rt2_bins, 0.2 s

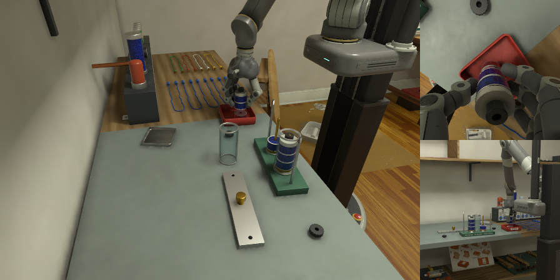R 444 10 88, 0 0 -100, 65 -76 1, 43, tips 0 -30 175, 30 26 176, 0 36 178, -30 26 177. Base. Camera 781 907 548, -19 -81 -56, -97 23 -1

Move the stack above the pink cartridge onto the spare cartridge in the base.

0 133 150 162 129 129 152 208 128 128 128 128 128 128 128 127 127 128 128 128 128 128 128
